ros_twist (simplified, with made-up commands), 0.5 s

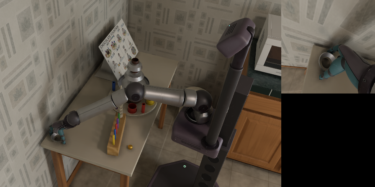R 731 373 19, 2 13 -99, 98 -17 0, 91, tips 15 -6 125, 24 99 126, 7 100 126, -10 40 66, -22 39 60. Base. Camera -116 1192 1398, 30 -68 -67, -89 -46 7

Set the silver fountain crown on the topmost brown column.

twist: {linear: {x: 0.000, y: 0.000, z: 0.000}, angular: {x: 0.00, y: 0.00, z: 0.00}}
gripper: {position: 0.076}
thumb: {thumb_x: 0.000, thumb_y: 0.008, thumb_z: 0.000}
index: {index_x: 0.000, index_y: -0.009, index_z: 0.000}
middle: {middle_x: 0.000, middle_y: -0.009, middle_z: 0.000}
ring: {ring_x: 0.000, ring_y: 0.000, ring_z: 0.000}
little: {little_x: 0.000, little_y: 0.000, little_z: 0.000}
cmd_vel: {linear: {x: 0.000, y: 0.000}, angular: {z: 0.000}}
